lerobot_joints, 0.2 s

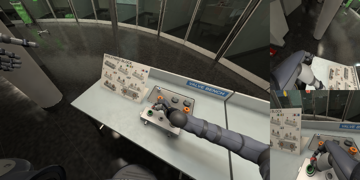R joints 41 44 -72 121 6 -64 118, 502 -71 118, 25 58 -78, 92 -40 0, 2, tips 15 34 124, 16 57 126, 7 45 63, -10 43 56, -22 42 51. L joints 36 112 4 128 96 -92 149, 393 410 509, 71 -27 -65, 6 -90 43, 96, tips 15 12 123, 21 -106 124, 4 -106 125, -13 -107 122, -28 -104 102. Torso joints 769. Base. Camera 129 10 660, 68 8 -73, 12 -99 0
{"right_j1.pos": 40.7, "right_j2.pos": 44.3, "right_j3.pos": -72.1, "right_j4.pos": 121.4, "right_j5.pos": 6.2, "right_j6.pos": -63.8, "right_j7.pos": 118.4, "right_grip.pos": 2, "right_thumb_x.pos": 14.7, "right_thumb_y.pos": 34.1, "right_thumb_z.pos": 124.2, "right_index_x.pos": 16.4, "right_index_y.pos": 56.8, "right_index_z.pos": 125.6, "right_middle_x.pos": 6.8, "right_middle_y.pos": 45.5, "right_middle_z.pos": 63.1, "right_ring_x.pos": -10.2, "right_ring_y.pos": 43.1, "right_ring_z.pos": 56.2, "right_little_x.pos": -22.1, "right_little_y.pos": 41.7, "right_little_z.pos": 51.1, "left_j1.pos": 35.5, "left_j2.pos": 112.5, "left_j3.pos": 3.7, "left_j4.pos": 127.9, "left_j5.pos": 95.6, "left_j6.pos": -92.0, "left_j7.pos": 148.7, "left_grip.pos": 100, "left_thumb_x.pos": 15.0, "left_thumb_y.pos": 12.0, "left_thumb_z.pos": 123.1, "left_index_x.pos": 21.1, "left_index_y.pos": -105.7, "left_index_z.pos": 124.2, "left_middle_x.pos": 4.0, "left_middle_y.pos": -106.2, "left_middle_z.pos": 125.3, "left_ring_x.pos": -12.6, "left_ring_y.pos": -106.9, "left_ring_z.pos": 121.5, "left_little_x.pos": -28.2, "left_little_y.pos": -104.4, "left_little_z.pos": 102.2, "t1.pos": 769.1, "forward.pos": 0.0, "left.pos": 0.0, "turn_left.pos": 0.0}

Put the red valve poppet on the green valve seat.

{"right_j1.pos": 40.4, "right_j2.pos": 45.6, "right_j3.pos": -73.3, "right_j4.pos": 121.0, "right_j5.pos": 7.0, "right_j6.pos": -58.4, "right_j7.pos": 115.6, "right_grip.pos": 0, "right_thumb_x.pos": 16.7, "right_thumb_y.pos": 46.1, "right_thumb_z.pos": 120.3, "right_index_x.pos": 17.9, "right_index_y.pos": 46.1, "right_index_z.pos": 121.7, "right_middle_x.pos": 6.8, "right_middle_y.pos": 45.5, "right_middle_z.pos": 63.1, "right_ring_x.pos": -10.4, "right_ring_y.pos": 43.3, "right_ring_z.pos": 56.1, "right_little_x.pos": -21.6, "right_little_y.pos": 41.3, "right_little_z.pos": 51.4, "left_j1.pos": 35.6, "left_j2.pos": 112.4, "left_j3.pos": 3.6, "left_j4.pos": 128.0, "left_j5.pos": 95.4, "left_j6.pos": -91.9, "left_j7.pos": 148.8, "left_grip.pos": 100, "left_thumb_x.pos": 15.0, "left_thumb_y.pos": 12.0, "left_thumb_z.pos": 123.1, "left_index_x.pos": 21.1, "left_index_y.pos": -105.6, "left_index_z.pos": 124.2, "left_middle_x.pos": 4.0, "left_middle_y.pos": -106.2, "left_middle_z.pos": 125.3, "left_ring_x.pos": -12.6, "left_ring_y.pos": -106.9, "left_ring_z.pos": 121.5, "left_little_x.pos": -28.2, "left_little_y.pos": -104.4, "left_little_z.pos": 102.2, "t1.pos": 769.7, "forward.pos": -0.2, "left.pos": 0.0, "turn_left.pos": 0.0}
